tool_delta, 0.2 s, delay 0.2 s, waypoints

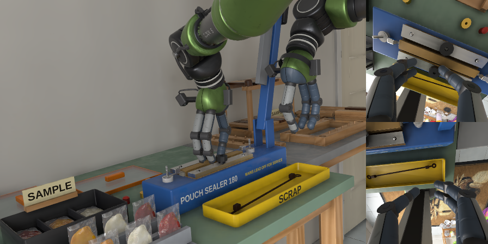R 236 159 793, 0 100 0, 75 0 66, 28, tips 0 -23 145, 12 22 146, -12 22 146. L 47 203 777, -7 99 -9, 54 12 83, 43, tips 0 32 146, 12 -28 147, -12 -28 147. Base. Camera 292, -1 17 99, 100 9 0

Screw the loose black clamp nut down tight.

R501501500500500500501t500500501i500500500m500500500 L466496500501499500496t500496500i500499500m500499500 B500500500
